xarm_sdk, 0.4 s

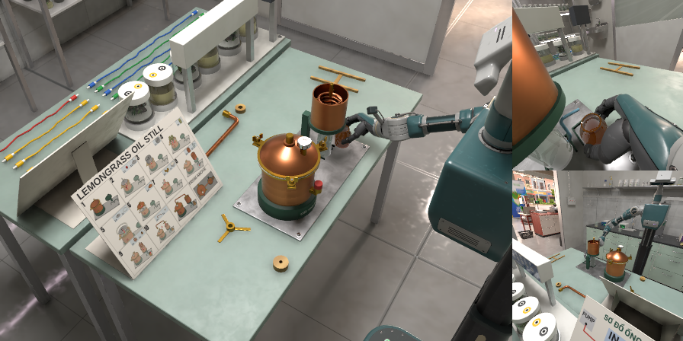R 542 -384 49, 59 40 -70, 56 -83 0, 47, tips 15 12 124, 24 74 125, 7 74 125, -10 43 56, -22 42 51. Base. Camera -18 828 1250, 42 -54 -73, -80 -61 -1
arm.set_servo_cartesian([542.5, -383.8, 48.9, -179.9, -45.2, 34.0])
arm.set_gripper_position(415)
arm.move_thumb(15.3, 12.3, 124.4)
arm.move_index(23.7, 74.1, 125.3)
arm.move_middle(6.5, 74.3, 125.0)
arm.move_ring(-10.0, 43.1, 55.8)
arm.move_little(-22.2, 42.1, 50.9)
base.move(0.0, 0.0, 0.0)

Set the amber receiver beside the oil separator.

arm.set_servo_cartesian([566.5, -382.6, 48.8, -179.9, -45.2, 33.9])
arm.set_gripper_position(282)
arm.move_thumb(16.5, 25.4, 123.3)
arm.move_index(23.5, 67.8, 124.4)
arm.move_middle(6.3, 67.9, 123.4)
arm.move_ring(-10.3, 42.4, 55.9)
arm.move_little(-21.8, 42.2, 50.9)
